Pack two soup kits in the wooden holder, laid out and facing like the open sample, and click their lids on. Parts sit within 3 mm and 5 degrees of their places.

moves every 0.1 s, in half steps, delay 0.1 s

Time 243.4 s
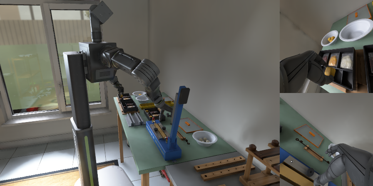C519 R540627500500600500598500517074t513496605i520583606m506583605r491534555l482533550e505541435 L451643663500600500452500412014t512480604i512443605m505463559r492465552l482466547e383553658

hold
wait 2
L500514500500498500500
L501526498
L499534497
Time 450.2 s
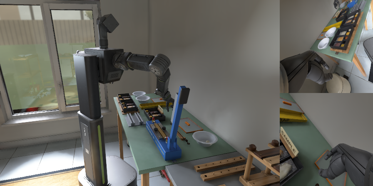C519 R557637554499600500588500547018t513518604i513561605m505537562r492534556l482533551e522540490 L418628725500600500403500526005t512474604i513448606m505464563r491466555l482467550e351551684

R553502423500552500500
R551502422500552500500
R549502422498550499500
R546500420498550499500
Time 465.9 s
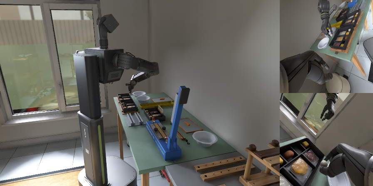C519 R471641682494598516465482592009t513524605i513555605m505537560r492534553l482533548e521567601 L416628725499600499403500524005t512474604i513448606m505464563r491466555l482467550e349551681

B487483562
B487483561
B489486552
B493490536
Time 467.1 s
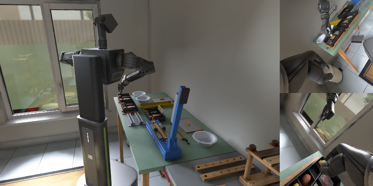C519 R447641679490598515445482582009t513524604i513555605m505537560r492534553l482533548e514567612 L383628708500600500400500501005t512474604i513448606m505464563r491466555l482467550e328551651

hold
hold
hold
R497500497
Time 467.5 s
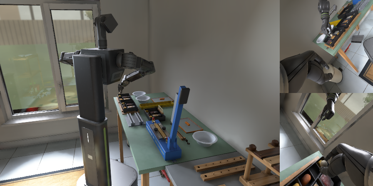C519 R447641679490598515445482582009t513524604i513555605m505537560r492534553l482533548e514567612 L383628708500600499400500501005t512474604i513448606m505464563r491466555l482467550e328551651

L496502499
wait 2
R497514501
R496528505
R495548509t499503499
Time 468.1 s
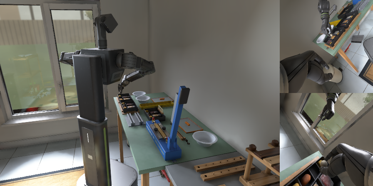C519 R447641679490598515445482582009t513524604i513555605m505537560r492534553l482533548e514567612 L383628708500600499400500501005t512474604i513448606m505464563r491466555l482467550e328551651

R495558509
R496554505
R496544501
R496526499
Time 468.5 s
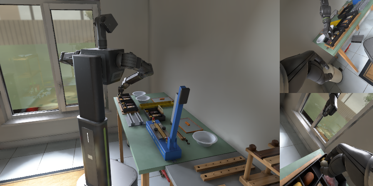C519 R447649681490598515445483582009t512525604i513555605m505537560r492534553l482533548e510572612 L383628708500600500400500501005t512474604i513448606m505464563r491466555l482467550e328551651

hold
hold
R497504497
hold
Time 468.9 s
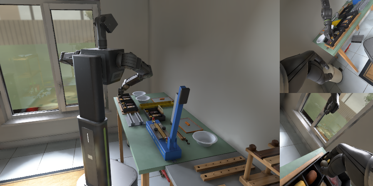C519 R447652681490598515445482582009t512525604i513555605m505537560r492534553l482533548e509575611 L383628708500600500400500501005t512474604i513448606m505464563r491466555l482467550e328551651

hold
Rt500501500i500499500
Rt500499500i500499500
Ri500501500
Rt500498500i500502500
Rt500498500
Ri500502500
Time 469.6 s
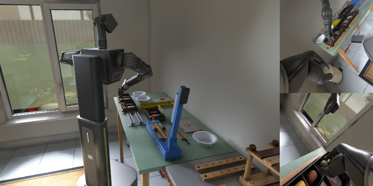C519 R447652681490598515445482582011t512523604i513556605m505537560r492534553l482533548e509575611 L383628708500600500400500501005t512474604i513448606m505464563r491466555l482467550e328551651

Rt501498500i500501500m500500501r500500501l500500501
Rt501498500m500500502r500500502
hold
Rm500500502l500500501
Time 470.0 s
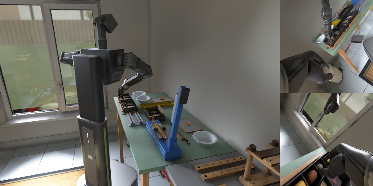C519 R447652681490598515445482582014t512521604i513558605m505537560r492534554l482533549e509575611 L383628708500600500400500501005t512474604i513448606m505464563r491466555l482467550e328551651

Ri500501500l500500501
hold
R497496497
R497484497
R499468496497498497500
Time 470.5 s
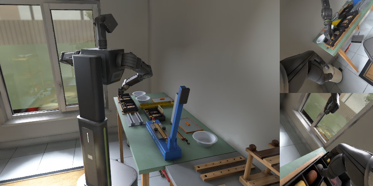C519 R447652681490598515445482582015t512520604i513559605m505536562r492534555l482533550e509575611 L383628708500600500400500501005t512474604i513448606m505464563r491466555l482467550e328551651

R504456495492498493500
R508452494484498491500e502410532
R511458491479500487500e491406535
R511468491479500487500e489418528
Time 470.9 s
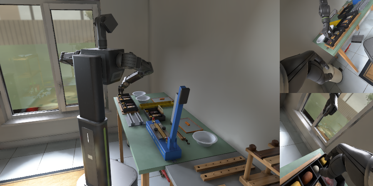C519 R448646681493599512444486582015t512520604i513559605m505536562r492534555l482533550e510567614 L383628708500600500400500501005t512474604i513448606m505464563r491466555l482467550e328551651

R508478490481500487500e490434518
R506486489486500491500
hold
hold
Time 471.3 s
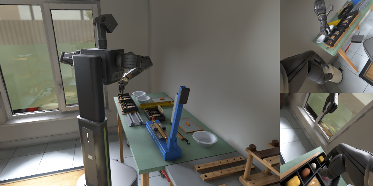C519 R450641680499600501444498583015t512520604i513559605m505536562r492534555l482533550e508557617 L383628708500600500400500501005t512474604i513448606m505464563r491466555l482467550e328551651

hold
hold
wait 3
R493506496502504501500t500497500i500502500
R491508497506508502500e515530488
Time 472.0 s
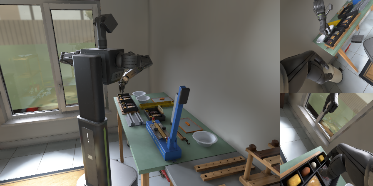C519 R451641679500600500444500583015t512520604i513559605m505536562r492534555l482533550e508556618 L383628708500600500400500501005t512474604i513448606m505464563r491466555l482467550e328551651

R487514500511516504500e523558476
R487518502516520508500e525576468
R484522505520526509500
R483526507522530509500
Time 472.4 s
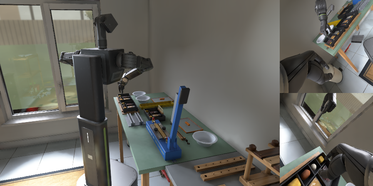C519 R449642680498600504450495586019t512518604i513561605m505537562r492534555l482533550e510563615 L383628708500600499400500501005t512474604i513448606m505464563r491466555l482467550e328551651

R484534505522530509500
R486542504518526508500
R491542501513518506500
R494540500508508503500
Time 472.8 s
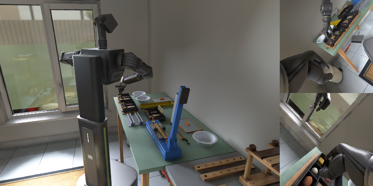C519 R447647682494599516464483592019t512517604i513561605m505537562r492534555l482533550e510578609 L383628708500600500400500501005t512474604i513448606m505464563r491466555l482467550e328551651

R496528501
R496520501
R495510503
R494504504
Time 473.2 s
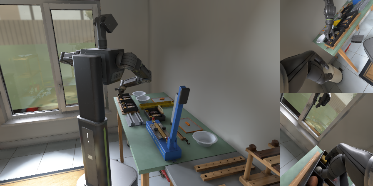C519 R447652682494598520468479592019t512517604i513561605m505537562r492534555l482533550e508584606 L383628708500600500400500501005t512474604i513448606m505464563r491466555l482467550e328551651

R494502504
R494502504
R494502504
R494502504
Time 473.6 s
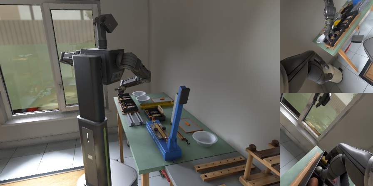C519 R446652683493598520468479592019t512517604i513561605m505537562r492534555l482533550e507584607 L383628708500600500400500501005t512474604i513448606m505464563r491466555l482467550e328551651

hold
hold
R499500497t501500501
R499496497
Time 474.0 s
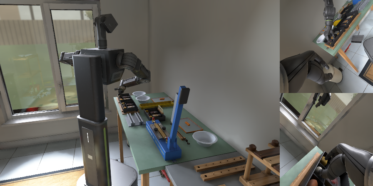C519 R446652684493598520468479592019t512517604i513561605m505537562r492534555l482533550e506584607 L383628708500600500400500501005t512474604i513448606m505464563r491466555l482467550e328551651

R499484496
R499470496498500499500
R503458491491500497500
R509454484481500494500t500500499e525432527
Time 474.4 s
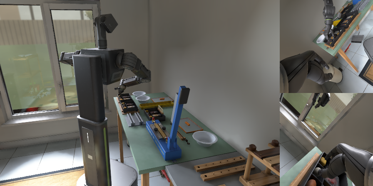C519 R446650684494598520468479592019t513517605i513561605m505537562r492534555l482533550e507583607 L383628708500600499400500501005t512474604i513448606m505464563r491466555l482467550e328551651

R513460479474500489500e522420530
R514468477472500489500
R511478480475500492500
R508486484481500494500
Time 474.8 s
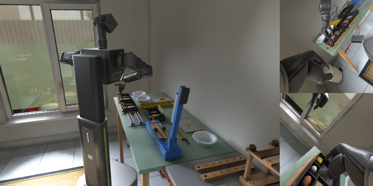C519 R448643681498600509468491594019t513517604i513561605m505537562r492534555l482533550e510573612 L383628708500600500400500501005t512474604i513448606m505464563r491466555l482467550e328551651

R504492489
hold
hold
R497502497498500499500
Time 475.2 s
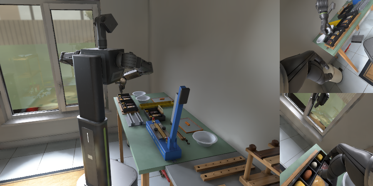C519 R450641679500600501467499595019t513517604i513561605m505537562r492534555l482533550e510568613 L383628708500600500400500501005t512474604i513448606m505464563r491466555l482467550e328551651

R496502499
hold
hold
hold
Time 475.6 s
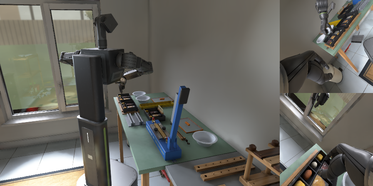C519 R450641679500600500468500595019t513517604i513561605m505537562r492534555l482533550e510568613 L383628708500600500400500501005t512474604i513448606m505464563r491466555l482467550e328551651

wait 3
R498504493500494500500t500494500i500506500
R497504489500488500500t500493500i500507500
R498506480500480500500
R497506476500474500500i500503500
R498508468500464500500
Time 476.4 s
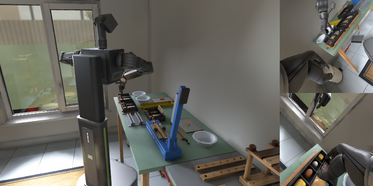C519 R450641678500600500463500593028t513512604i513567605m505537562r492534555l482533550e511568613 L383628708500600500400500501005t512474604i513448606m505464563r491466555l482467550e328551651

R497508463500456500500e524468497
R499510458500452500500e523464499
R498510455500450500500e522472497
R497510453498448499500e525486489
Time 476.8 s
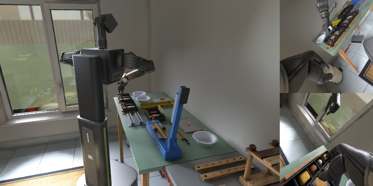C519 R450642673500600500443500582029t513511604i513568605m505537562r492534555l482533550e514565612 L383628708500600500400500501005t512474604i513448606m505464563r491466555l482467550e328551651

R497510453498448499500e523498487
R497510453498448499500e525508481
R495510452500448500500
R496510454500448500500
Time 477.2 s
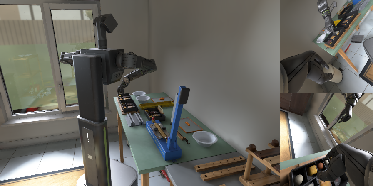C519 R450643666500600500423500563029t513511604i513568605m505537562r492534555l482533550e517564611 L383628708500600500400500501005t512474604i513448606m505464563r491466555l482467550e328551651

R496510454500448500500
R496510456500448500500
R497514459500452500500
R497524465500460500500
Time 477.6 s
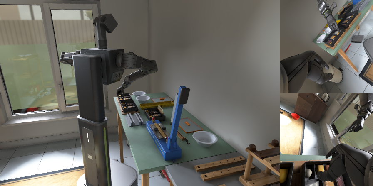C519 R450645659500600500408500539029t513511604i513568605m505537562r492534555l482533550e519565609 L383628708500600500400500501005t512474604i513448606m505464563r491466555l482467550e328551651

R496536473500470500500
R496542482500482500500
R495538490
R495528496
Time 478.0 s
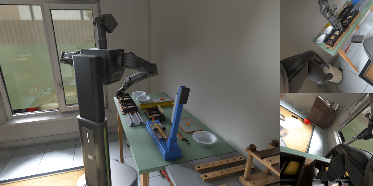C519 R450650655500600500402500521029t513511604i513568605m505537562r492534555l482533550e519572607 L383628708500600500400500501005t512474604i513448606m505464563r491466555l482467550e328551651

R494518498
R492510499
hold
R492502497
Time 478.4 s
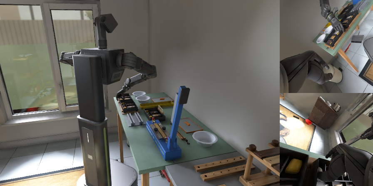C519 R450653655500600500402500519030t513510604i513568605m505537562r492534555l482533550e518575606 L383628708500600500400500501005t512474604i513448606m505464563r491466555l482467550e328551651

R492502497e503500499
R490500499
R490500499
hold
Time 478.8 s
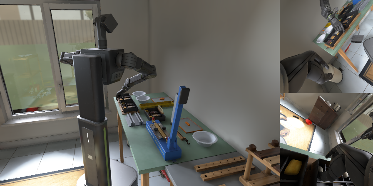C519 R449653655500600500402500519030t513510604i513568605m505537562r492534555l482533550e517574607 L383628708500600499400500501005t512474604i513448606m505464563r491466555l482467550e328551651

hold
R497498497
R499494497
R499482497
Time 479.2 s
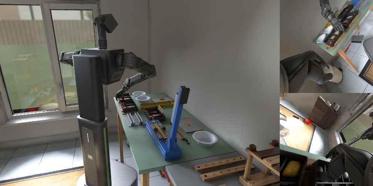C519 R449653655500600500402500519030t513510604i513568605m505537562r492534555l482533550e517574607 L383628708500600500400500501005t512474604i513448606m505464563r491466555l482467550e328551651

R496468499
R488452498
R479442499
R475446500
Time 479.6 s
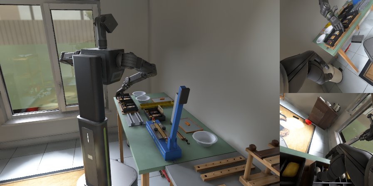C519 R449649655500600500402500519030t513510604i513568605m505537562r492534555l482533550e518571608 L383628708500600500400500501005t512474604i513448606m505464563r491466555l482467550e328551651

R475458500
R480476497
R486488497
R492496497
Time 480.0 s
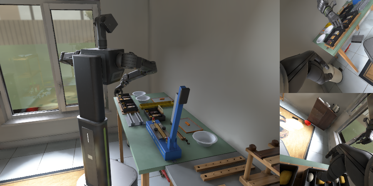C519 R446641655500600500402500520030t513510604i513568605m505537562r492534555l482533550e518566610 L383628708500600499400500501005t512474604i513448606m505464563r491466555l482467550e328551651

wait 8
R496500499
hold
hold
R501502496496502501500
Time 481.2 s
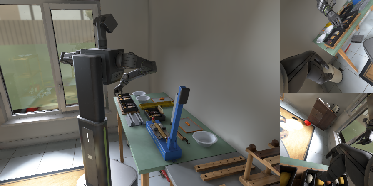C519 R445641655500600500402500519030t513510604i513568605m505537562r492534555l482533550e518566610 L383628708500600500400500501005t512474604i513448606m505464563r491466555l482467550e328551651

R506504496493506502500
R515508492489512503500
R524512491486516504500e523510480
R533514490482522504500
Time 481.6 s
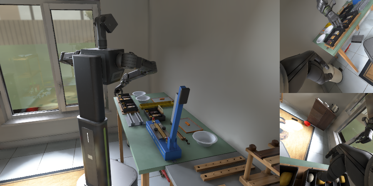C519 R446641655499600497402499522030t513510604i513568605m505537562r492534555l482533550e519567609 L383628708500600500400500501005t512474604i513448606m505464563r491466555l482467550e328551651

R540518488479524506500
R542520487477526507500
R540524486477526507500
R531534489481522506500
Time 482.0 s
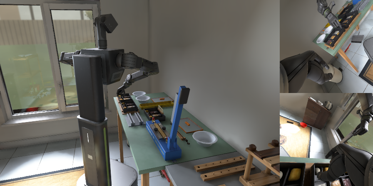C519 R453644653494599487406499534030t513510604i513568605m505537562r492534555l482533550e522568606 L383628708500600499400500501005t512474604i513448606m505464563r491466555l482467550e328551651

R522542492486516504500
R510542495
R503536497
R499524497
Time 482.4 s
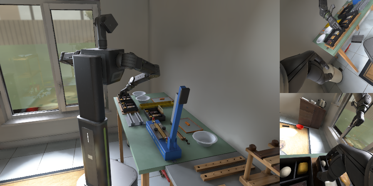C519 R457649652489597479410500543030t513510604i513568605m505537562r492534555l482533550e524573602 L383628708500600500400500501005t512474604i513448606m505464563r491466555l482467550e328551651

R499516497
hold
R501504496
hold
